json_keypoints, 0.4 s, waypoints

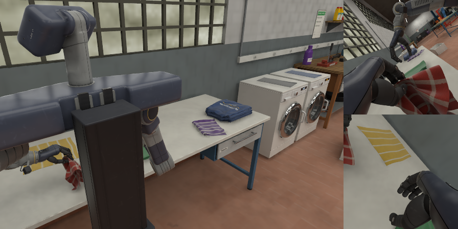R 479 -269 972, 8 3 -100, 94 32 9, 44, tips 15 17 124, 21 76 125, 4 76 125, -12 77 122, -27 79 109. L 481 -22 949, -1 -65 -76, 2 76 -65, 0, tips 19 -47 121, 23 -62 127, 4 -59 126, -13 -53 122, -28 -55 109. Base. Camera -585 196 1611, 71 -58 -40, -63 -77 0
{"right": {"points": [468.8, -272.9, 1091.5, 448.5, -279.4, 969.1, 509.2, -258.6, 974.8], "thumb": [15.1, 16.9, 124.3], "index": [20.7, 76.4, 125.0], "middle": [4.4, 76.2, 125.3], "ring": [-12.3, 77.0, 121.8], "little": [-27.1, 78.8, 109.1]}, "left": {"points": [481.6, 56.0, 1040.5, 481.1, -14.4, 942.8, 480.8, -29.6, 955.7], "thumb": [19.0, -46.9, 120.7], "index": [23.4, -62.4, 126.7], "middle": [3.7, -58.8, 125.6], "ring": [-12.9, -53.0, 122.2], "little": [-27.8, -54.6, 109.3]}, "base": [0.0, 0.0, 0.000]}

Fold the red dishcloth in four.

{"right": {"points": [468.8, -273.0, 1091.4, 448.7, -279.4, 969.0, 509.0, -258.7, 974.7], "thumb": [14.6, 17.1, 123.9], "index": [20.7, 76.1, 124.8], "middle": [4.4, 76.1, 125.3], "ring": [-12.4, 77.4, 121.7], "little": [-27.1, 78.6, 109.1]}, "left": {"points": [482.7, 72.5, 1014.2, 481.1, -20.7, 937.9, 481.0, -32.0, 954.4], "thumb": [19.2, -69.4, 107.9], "index": [20.0, -39.0, 117.1], "middle": [4.3, -49.1, 121.2], "ring": [-12.8, -53.2, 121.5], "little": [-27.7, -54.5, 109.3]}, "base": [0.0, 0.1, 0.000]}
